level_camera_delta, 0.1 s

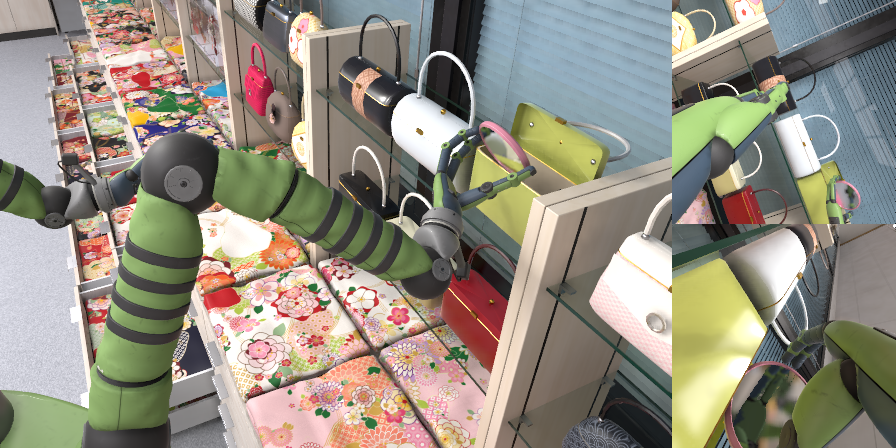R 269 438 816, 78 -52 35, -41 1 91, 118, tips 15 -27 141, 23 110 144, 6 111 143. L -262 510 874, 94 -16 -28, -30 -7 -95, 31, tips 63 -122 85, 27 -162 112, 4 -174 119. Camera 1935, 0 58 82, 100 0 0

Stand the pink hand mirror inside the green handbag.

R474509489t500500500i500500500m500501500 L500500500500500500501t500500500m500500500
